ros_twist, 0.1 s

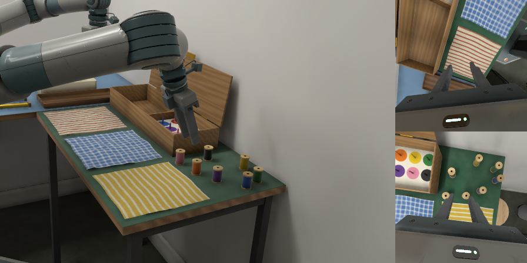R 634 -269 878, 35 0 -94, -1 -100 0, 46. L 545 265 955, 0 0 -100, -87 -49 0, 54. Base. Camera -29 -1289 1382, 52 77 -37, 84 -53 8

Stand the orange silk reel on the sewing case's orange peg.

right_twist: {linear: {x: 0.009, y: -0.044, z: -0.088}, angular: {x: 0.00, y: 0.00, z: 0.00}}
right_gripper: {position: 0.046}
left_twist: {linear: {x: 0.000, y: 0.000, z: 0.000}, angular: {x: 0.00, y: 0.00, z: 0.00}}
left_gripper: {position: 0.054}
cmd_vel: {linear: {x: 0.000, y: 0.000}, angular: {z: 0.00}}
